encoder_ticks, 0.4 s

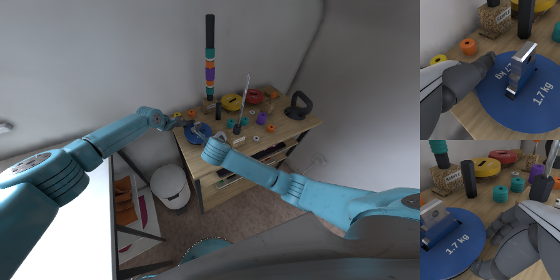R joints 30 20 -46 112 -14 -96 126, 529 -141 39, 54 33 -78, 39 -91 -12, 38, tips 16 20 124, 21 75 125, 4 73 125. L joints 78 4 -86 50 80 -45 35, 600 -59 23, -31 -36 -88, -93 31 20, 0, tips 64 -96 79, 23 -79 105, 5 -84 111. Torso joints 265. Base. Camera 158 -24 534, 59 -20 -78, -32 -95 0
2395,2272,1521,3324,1883,961,3476,38,16,20,124,21,75,125,4,73,125,2934,2098,1073,2617,2959,1541,2445,0,64,-96,79,23,-79,105,5,-84,111,265,0,0,2048

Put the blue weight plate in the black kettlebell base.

2380,2284,1524,3352,1880,951,3474,37,15,21,124,22,73,125,4,73,125,2936,2093,1088,2584,2976,1535,2412,0,64,-96,79,23,-80,104,4,-84,112,265,0,0,2048
